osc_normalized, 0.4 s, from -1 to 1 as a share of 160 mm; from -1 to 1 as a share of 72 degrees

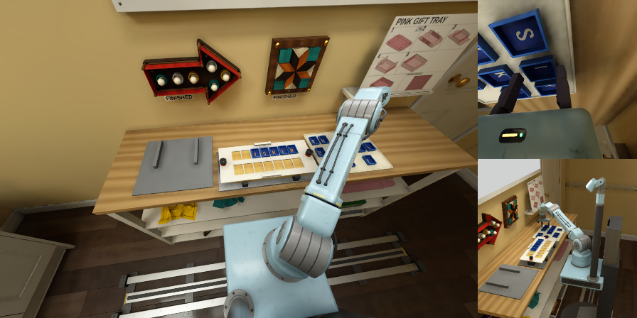R 548 -489 32, 0 0 -100, 100 0 0, 57. Base. Camera 13 175 614, 59 -8 -80, -13 -99 0

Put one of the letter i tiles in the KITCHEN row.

[-0.004, 0.001, -0.030, 0.001, 0.000, 0.007, -0.29, 0.000, 0.000, 0.000]
